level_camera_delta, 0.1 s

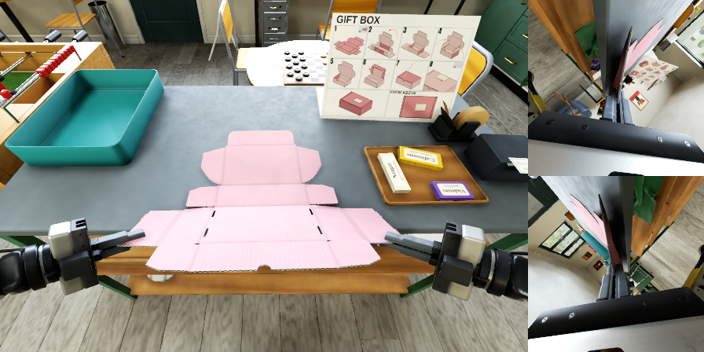R 243 424 180, -79 35 50, 0 82 -57, 2. L -245 431 189, 79 36 50, 1 -82 57, 3. Base. Head 0 52. Camera 1346, 0 78 62, 100 0 0

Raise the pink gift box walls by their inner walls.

R500485495481499500498 L500486493481500499497 B500500500
